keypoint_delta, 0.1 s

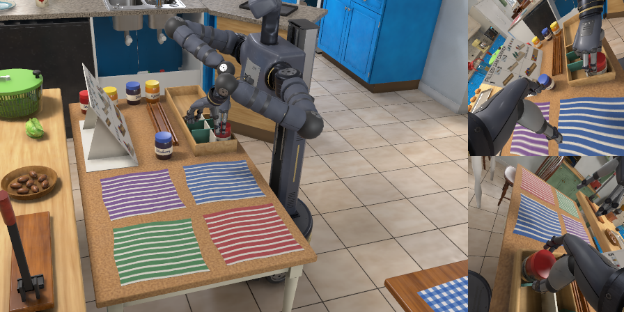R 7 935 1763, 0 100 0, -15 0 -99, 75, tips 15 2 124, 24 92 126, 6 91 125, -10 41 61, -22 40 56. L -54 822 1545, 0 100 0, 70 0 -71, 96, tips 15 12 123, 21 -106 124, 4 -106 125, -13 -107 122, -28 -104 102. Base. Camera 1035, 3 52 85, 100 -5 0

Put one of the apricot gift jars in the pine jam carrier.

R500500500499500495501500504t500501500i500501500m500500500r500500504l501499504 L500500500t500500500 B500500500
